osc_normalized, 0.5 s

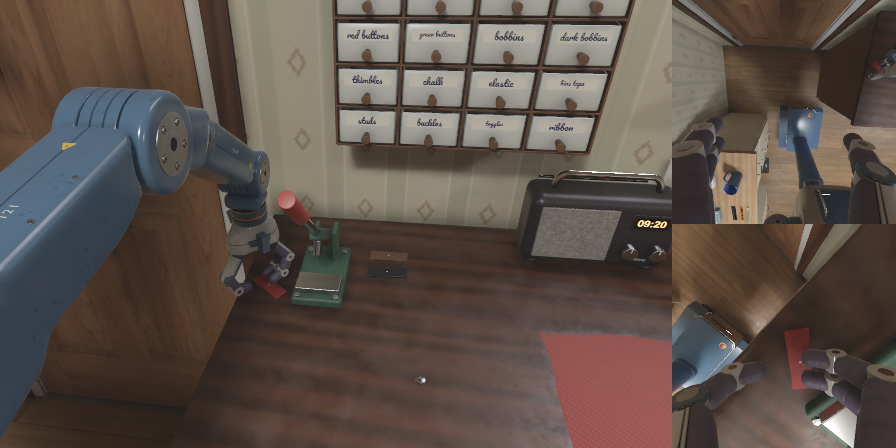R 678 -240 874, -1 0 -100, 73 -68 -1, 32, tips 0 -25 130, 12 24 130, -12 24 130. L 548 225 1381, 0 0 -100, 0 -100 0, 126, tips 0 75 145, 12 -74 147, -12 -74 147. Camera 26 -492 1478, 81 13 -57, 14 -99 -2

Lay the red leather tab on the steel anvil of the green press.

[-0.008, 0.003, -0.080, -0.002, -0.012, -0.004, 0.50, 0.000, 0.000, 0.000, 0.000, 0.000, 0.000, 0.000, 0.000, 0.000, 0.000, 0.000, 0.000, 0.000, 0.000, 0.000, -1.00, 0.000, 0.000, 0.000, 0.000, 0.000, 0.000, 0.000, 0.000, 0.000]
